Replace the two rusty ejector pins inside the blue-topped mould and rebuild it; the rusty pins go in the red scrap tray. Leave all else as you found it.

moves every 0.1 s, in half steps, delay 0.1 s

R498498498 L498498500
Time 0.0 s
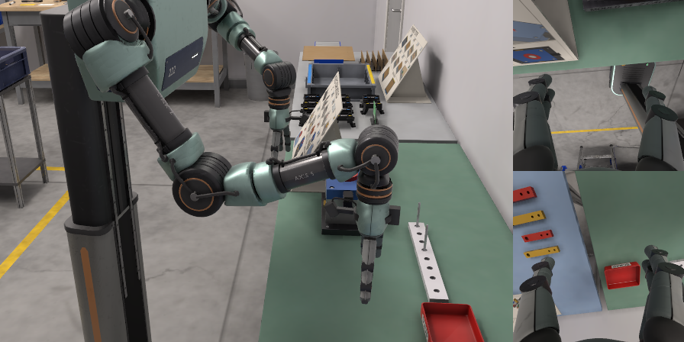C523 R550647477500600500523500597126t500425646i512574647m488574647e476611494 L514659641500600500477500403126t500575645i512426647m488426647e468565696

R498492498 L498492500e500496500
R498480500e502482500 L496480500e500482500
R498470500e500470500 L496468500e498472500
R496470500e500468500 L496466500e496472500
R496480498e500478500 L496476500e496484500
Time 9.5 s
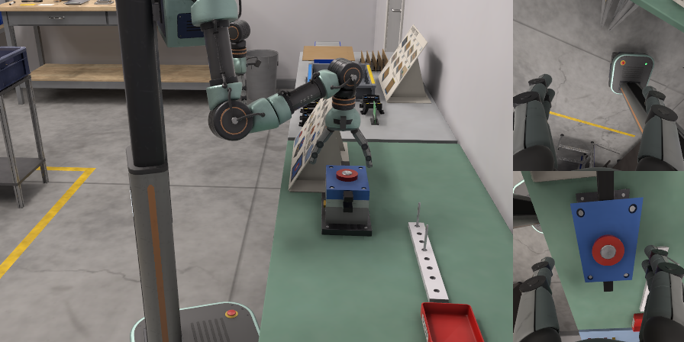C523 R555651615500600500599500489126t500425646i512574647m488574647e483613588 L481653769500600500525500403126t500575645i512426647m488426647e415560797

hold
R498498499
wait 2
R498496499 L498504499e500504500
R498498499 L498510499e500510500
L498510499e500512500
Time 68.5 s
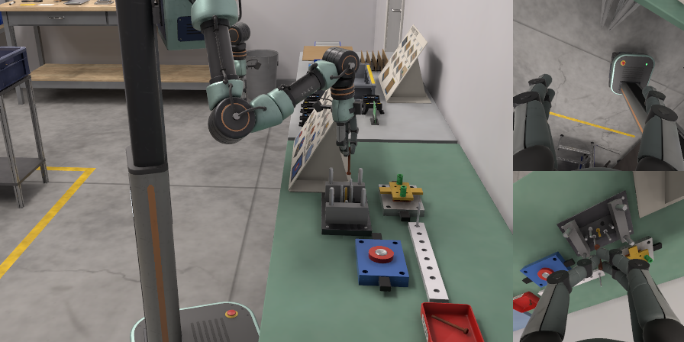C523 R558642609512599503542492590000t500494646i512505646m488509647e484609572 L481655769500600500525500403126t500575645i512426647m488426647e415562797

R534504405487504497500
R533508401486504495500
R533510401487502491500
R531514403489502488500
R528516404489504488500
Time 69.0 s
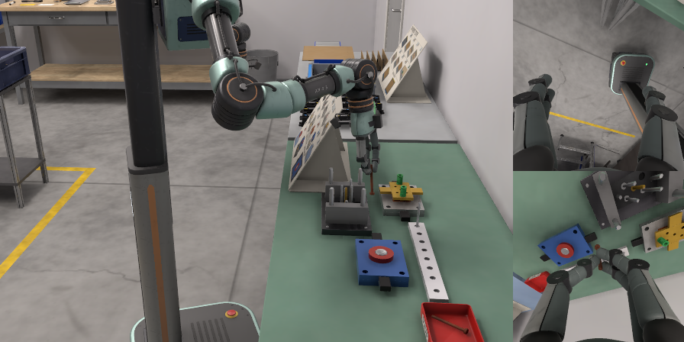C523 R568644583516598491545501589000t500494646i512505646m488509647e489590551 L481655769500600500525500403126t500575645i512426647m488426647e415562797

R527518402487504489500
R529518402487502489500
R529516402489502488500
R527516401488504486500
R523516403488504486500
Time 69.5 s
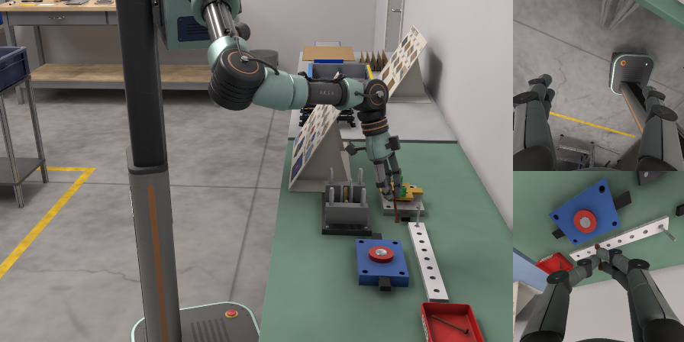C523 R577649556526595480548505588000t500494646i512505646m488509647e489576541 L481655769500600500525500403126t500575645i512426647m488426647e415562797

R523516402490504484500
R522516400489502482500
R520516400489502482500
R520516400489504482500
R518516401491504480500
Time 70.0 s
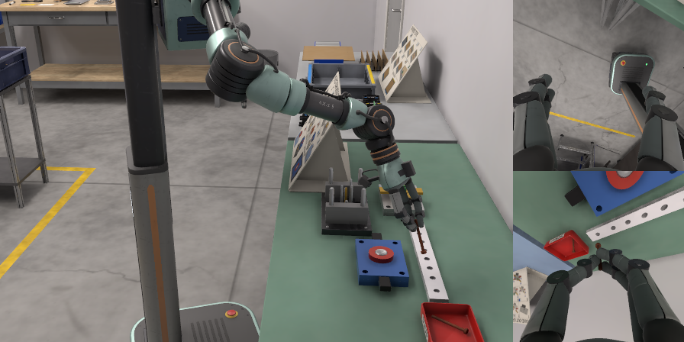C523 R584654529538588471552506585000t500494646i512505646m488509647e489570538 L481655769500600500525500403126t500575645i512426647m488426647e415562797

R518516401490504478500
R516516401490504478500
R517522405491504480500
R516536416491504482500
R512552431492504485500
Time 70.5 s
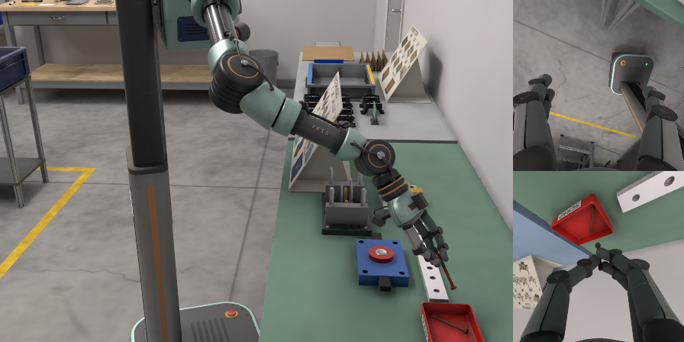C523 R589660502552576462555503583000t500494646i512505646m488509647e490578542 L481654769500600500525500403126t500575645i512426647m488426647e415562797

R508564457496502491500
R505570478497500495500
R502562493497500497500
R500548502
R496534507
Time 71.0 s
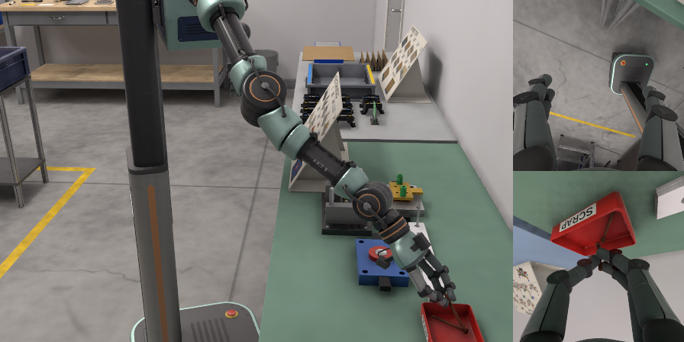C523 R591676493557572459557502582000t500494646i512505646m488509647e503591556 L481655769500600500525500403126t500575645i512426647m488426647e415562797

R490524511
R488518511
R490516509
R493508506
hold
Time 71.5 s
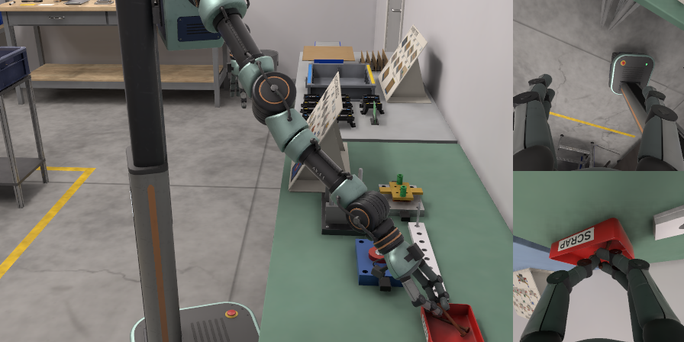C523 R589682495557571459557502582000t500493646i512505646m488509647e509593562 L481655769500600500525500403126t500575645i512426647m488426647e415562797

hold
R498498500
hold
hold
hold
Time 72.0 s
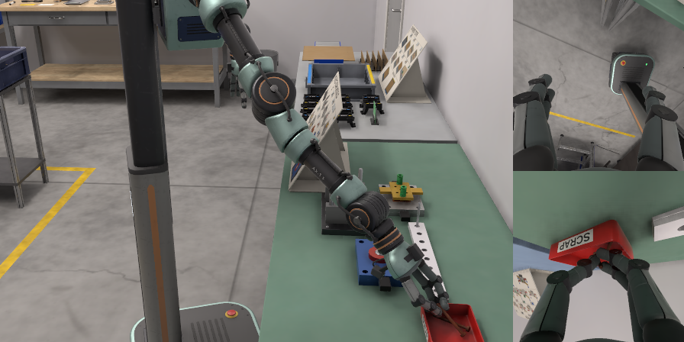C523 R589682495557571459557502582000t500493646i512505646m488509647e508593562 L481655769500600500525500403126t500575645i512426647m488426647e415562797

hold
hold
hold
hold
hold
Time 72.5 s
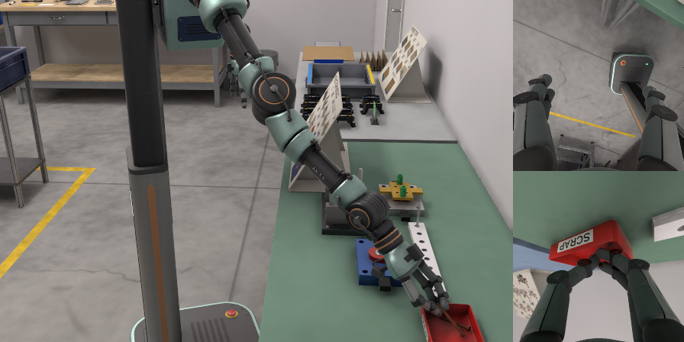C523 R589682496557572459557502582000t500493646i512505646m488509647e508593562 L481655769500600500525500403126t500575645i512426647m488426647e415562797

hold
hold
hold
hold
hold
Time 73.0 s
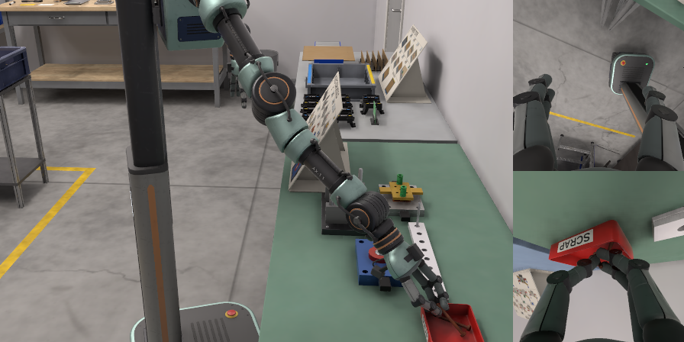C523 R589682495557572459557502582000t500493646i512505646m488509647e508593562 L481655769500600500525500403126t500575645i512426647m488426647e415562797

hold
hold
hold
Rt500501499m500498499
R498496500t500501500m500499500
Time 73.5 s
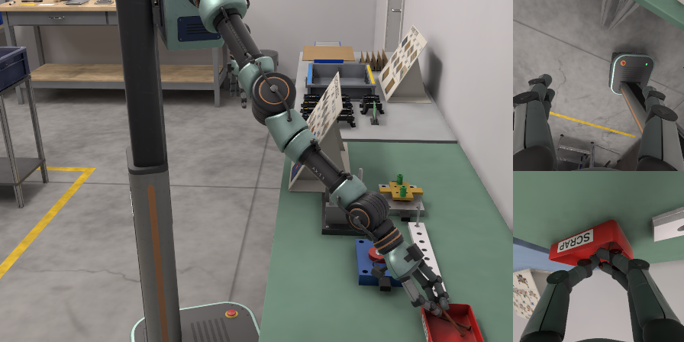C523 R589682495557572459557502582000t500493646i512505646m488509647e508593562 L481655769500600500525500403126t500575645i512426647m488426647e415562797

Rt500499500i500502500m500502500
Rt500497500i500503500m500503500
Rt500496500i500505500m500504500
R498496500t500491500i500509500m500508500
R496488501m500505500
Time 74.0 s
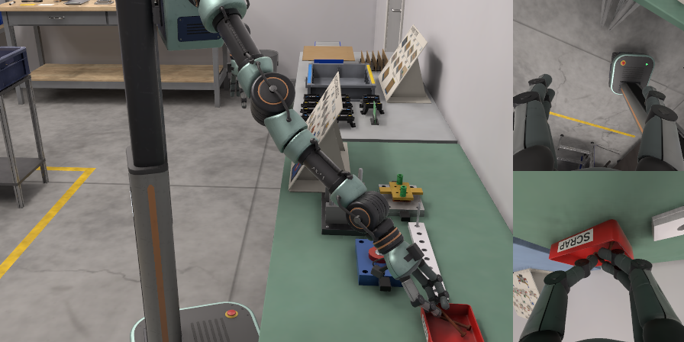C523 R589682496557572459557502582004t500489646i512509646m488513647e508593561 L481655769500600500525500403126t500575645i512426647m488426647e415562797

R493478504m500502500
R488462509i500503501
R483448515
R483440521
R485436529502500501500m500499500
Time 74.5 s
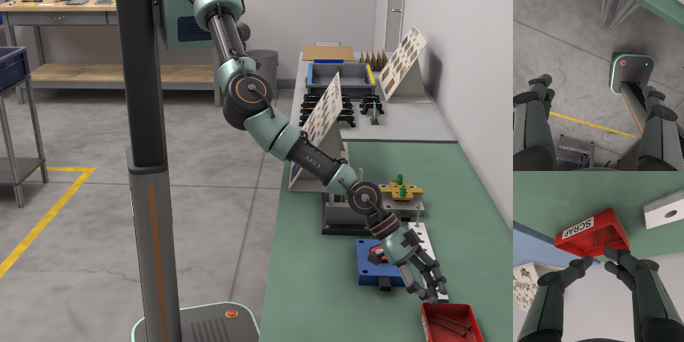C523 R587673498556572459557503582016t500483646i512516647m488516647e494591553 L481655769500600500525500403126t500575645i512426647m488426647e415562797

R495448545505498505500
R503468563508498508500t500501500
R512484581512496514500
R517494593515494517500
R519496600515494519500
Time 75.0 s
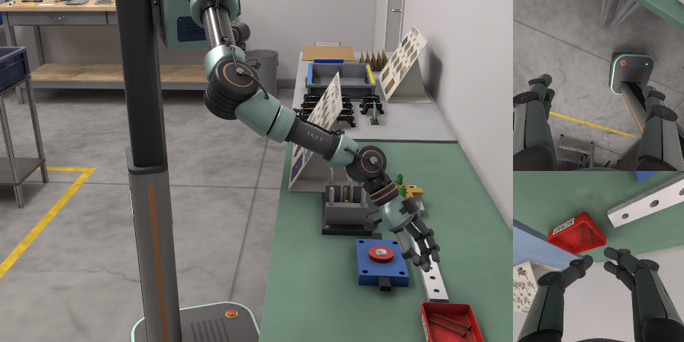C523 R587664514551578465554502584015t500484646i512516647m488515647e487582544 L481655769500600500525500403126t500575645i512426647m488426647e415562797

R519496600515494519500
R519494602515494519500
R519496600515494517500
R519496602515494517500
R517498599513494519500
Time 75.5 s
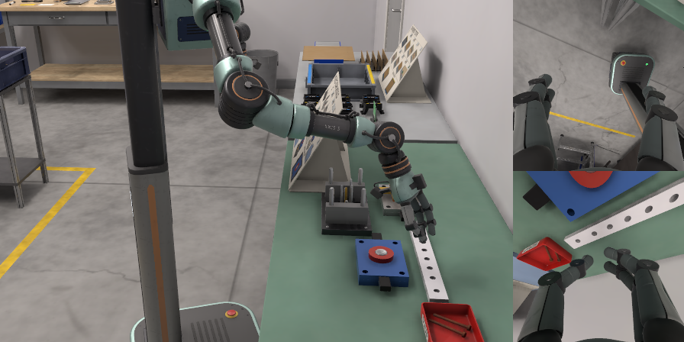C523 R592664542538590479550499587014t500484646i512516647m488515647e492589551 L481655769500600500525500403126t500575645i512426647m488426647e415562797

R519498600513494519500
R519496598515494519500
R519496600515494519500
R517498599513494517500
R517498601513494517500
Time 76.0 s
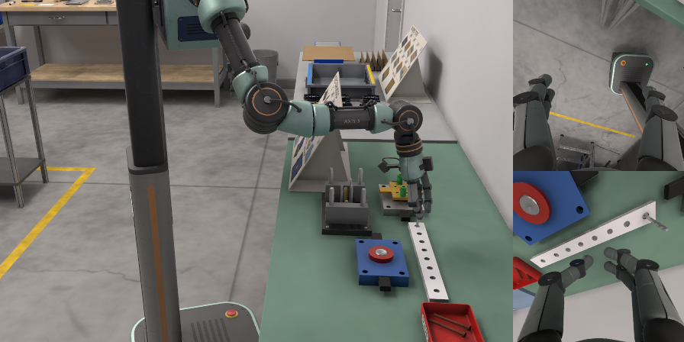C523 R598664569522597493545496589014t500484646i512516647m488515647e504599567 L481655769500600500525500403126t500575645i512426647m488426647e415562797

R518496597513496519500
R517496582512496516500
R512500565509496512500
R504506540506498507500
R500512518503500503500
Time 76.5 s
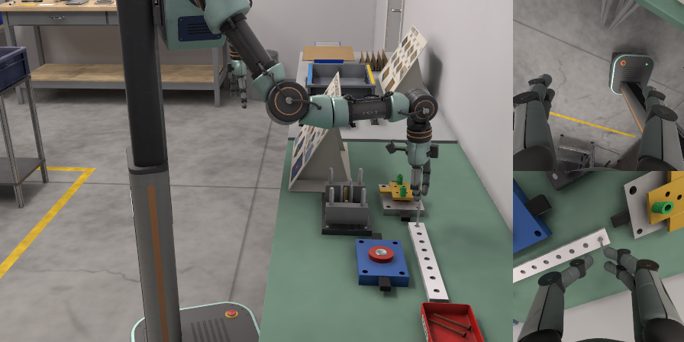C523 R602664592509600503542493591014t500484646i512516647m488515647e516602585 L481655769500600500525500403126t500575645i512426647m488426647e415562797

R499510504
hold
hold
R498506500
R498514500
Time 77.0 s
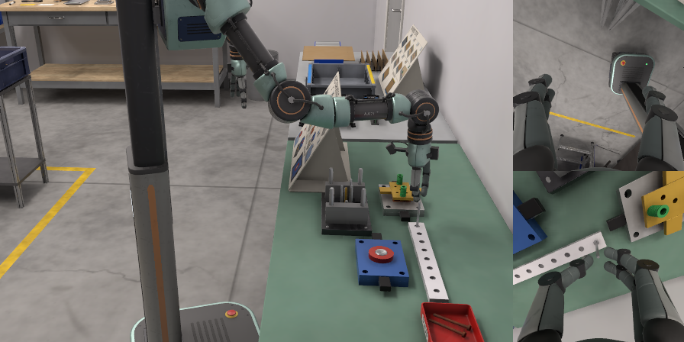C523 R602666593508600504542493591014t500484646i512516647m488515647e518602587 L481655769500600500525500403126t500575645i512426647m488426647e415562797

R498520500
R498520499
R498520499
R498518499
R498514500
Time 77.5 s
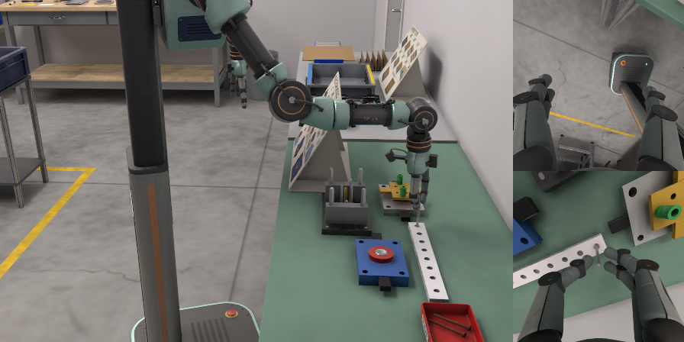C523 R602672593507600504542493591014t500484646i512516647m488515647e518603589 L481655769500600500525500403126t500575645i512426647m488426647e415562797

R498510500
hold
hold
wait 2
Rt500505500i500495500m500496500
Rt500506500i500494500m500495500
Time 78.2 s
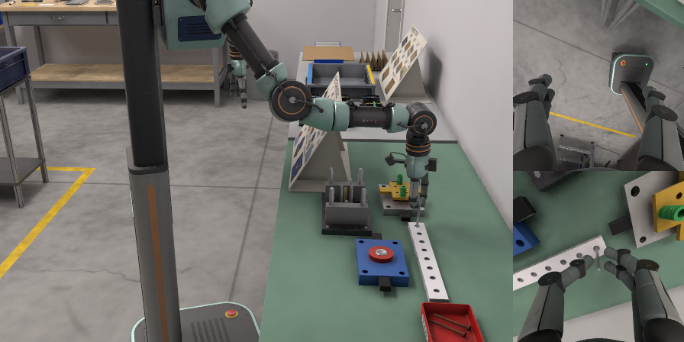C523 R602674594508600504542493591014t500484646i512516647m488515647e519603590 L481655769500600500525500403126t500575645i512426647m488426647e415562797

Rt500506500i500494500m500495500
Rt500506500i500494500m500494500
Rt500506500i500494500m500495500
Ri500495500m500494500
Rt500503498i500498498m500497498
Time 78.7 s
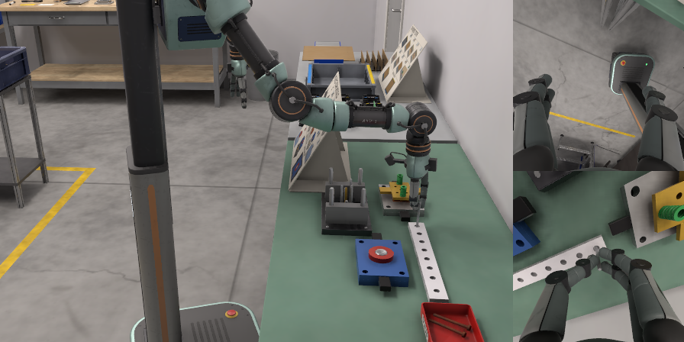C523 R602674594508600504542493591000t500492646i512508647m488509647e519603590 L481655769500600500525500403126t500575645i512426647m488426647e415562797

R500496498i500499498
R500494498t500503498
hold
hold
hold
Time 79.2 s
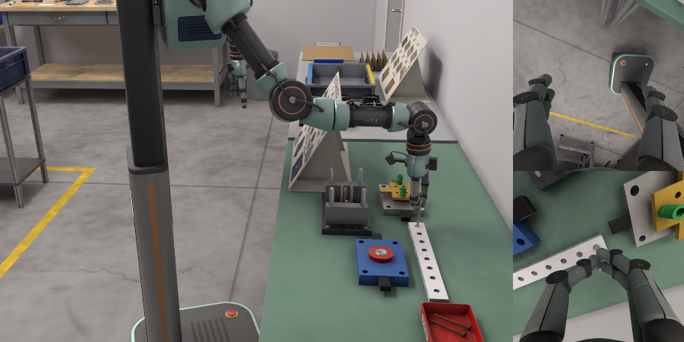C523 R602673593508600504542493591000t500493645i512505645m488509647e519603589 L481655769500600500525500403126t500575645i512426647m488426647e415562797

hold
hold
R498496500
hold
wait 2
R496502501
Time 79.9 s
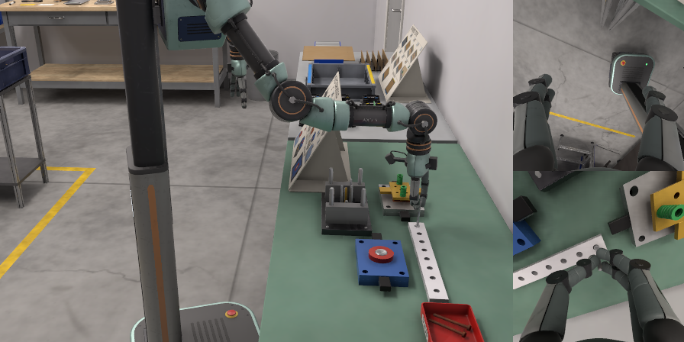C523 R602673594508600504542493591000t500493645i512505645m488509647e519603589 L481655769500600500525500403126t500575645i512426647m488426647e415562797

R498504500t500501499
R498502499m500499500
Rt500499500i500501500m500501500
Rt500498500i500503500m500502500
Rt500497500i500504500m500504500
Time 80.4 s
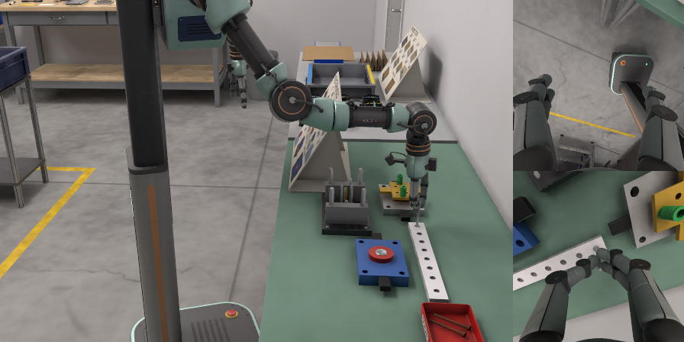C523 R602674594508600504542493591000t500492645i512506645m488510647e519603590 L481655769500600500525500403126t500575645i512426647m488426647e415562797

Rt500496500i500505500m500505500
Rt500493500i500507501m500505500
Rt500494500i500506501m500503500
Rm500501500
hold
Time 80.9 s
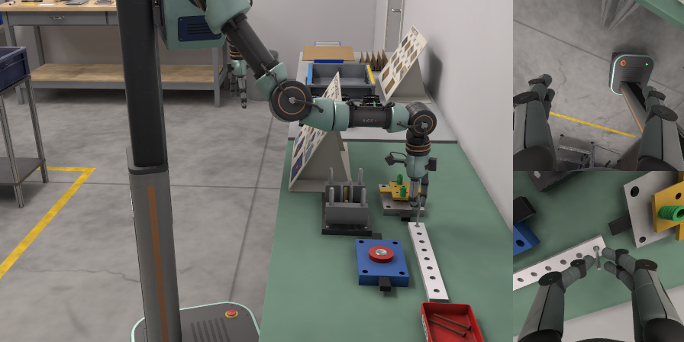C523 R602674594508600504542493591013t500485645i512513646m488516647e519603590 L481655769500600500525500403126t500575645i512426647m488426647e415562797

Ri500502500
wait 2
Rt500505500i500496500m500495500
hold
Rt500505500i500496500m500494500
Rt500505500i500496500m500494500
Rt500505500i500496500m500494500
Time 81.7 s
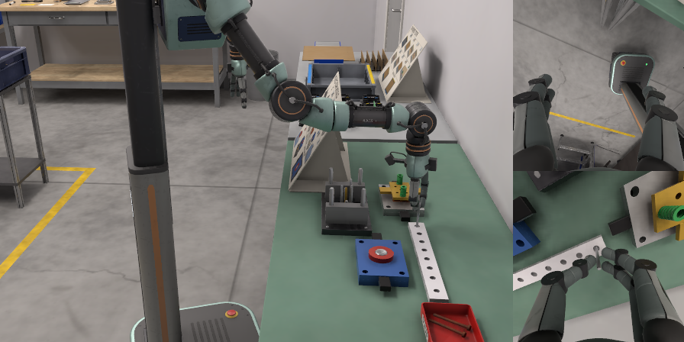C523 R602674594508600504542493591006t500488645i512512646m488511647e519603590 L481655769500600500525500403126t500575645i512426647m488426647e415562797

Rt500505500i500496500m500495499
Rt500499500i500496500m500499499
Ri500496500
Rt500504498i500499499m500496498
R498494499t500506498
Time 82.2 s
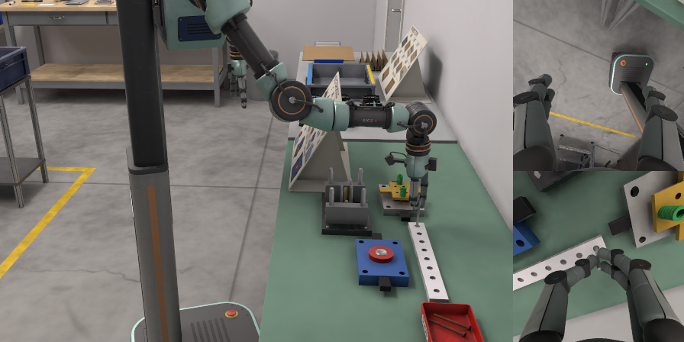C523 R602673594508600504542493591000t500490646i512506646m488508647e519603590 L481655769500600500525500403126t500575645i512426647m488426647e415562797

Rm500496499
Rm500495499
Rt500503499
hold
hold
